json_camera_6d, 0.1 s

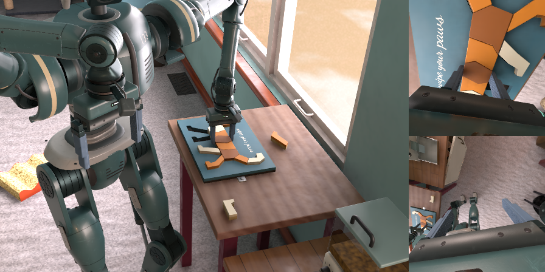R -174 22 980, -3 83 56, -69 39 -61, 110. L 62 9 1830, -2 83 56, -96 14 -25, 56. Base. Camera 1070, 3 -83 -56
{"right": {"position": [-0.174, 0.022, 0.980], "rotation": [0.722, 0.406, -0.560, -0.692, 0.393, -0.606], "gripper": 0.110}, "left": {"position": [0.062, 0.009, 1.830], "rotation": [0.283, 0.546, -0.788, -0.959, 0.140, -0.247], "gripper": 0.056}, "base": [0.000, 0.000, 0.000]}

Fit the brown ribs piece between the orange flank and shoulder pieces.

{"right": {"position": [-0.174, 0.022, 0.980], "rotation": [0.722, 0.406, -0.560, -0.691, 0.393, -0.606], "gripper": 0.110}, "left": {"position": [0.062, 0.009, 1.830], "rotation": [0.284, 0.544, -0.789, -0.959, 0.143, -0.246], "gripper": 0.052}, "base": [0.000, 0.000, 0.000]}
